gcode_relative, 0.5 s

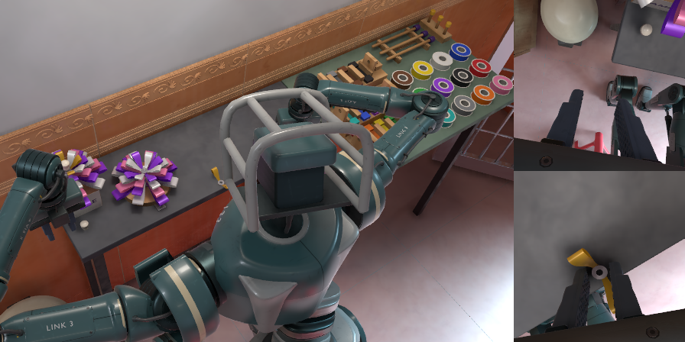R 341 -359 800, 0 1 -100, -42 -91 -1, 22. L 340 305 949, 1 0 -100, -6 -100 0, 35. Base. Camera -297 422 1943, 42 -44 -79, -61 -78 11

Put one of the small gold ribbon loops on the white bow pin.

T1 G91 G1 X0.1 Y0.2 Z-7.5 A0.0 B0.1 C0.0 S14.4
